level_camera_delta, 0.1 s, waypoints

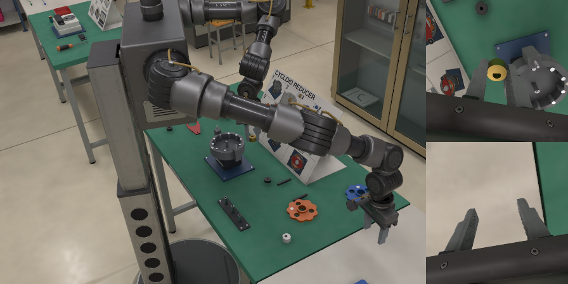R 390 1044 911, 0 100 0, -36 0 93, 56. L 57 947 1311, 0 100 0, -100 0 4, 25. Base. Camera 1116, -5 59 81, 100 9 0

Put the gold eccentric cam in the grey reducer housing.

R500500502500500500500 L500499501499499500475 B485499576
